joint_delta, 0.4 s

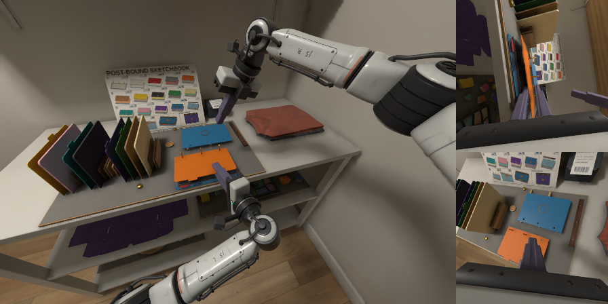R joints 102 15 -88 58 -74 76 -157, 625 -11 177, 20 40 -89, 37 -87 -31, 0. L joints 23 -10 -65 89 -66 -96 162, 518 8 44, 90 41 -14, 13 4 99, 16. Torso joints 281. Base. Camera 154 -6 438, 75 -5 -66, -7 -100 0

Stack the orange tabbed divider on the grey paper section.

R500500500500500500500501 L512502461509513458506500 B500500500
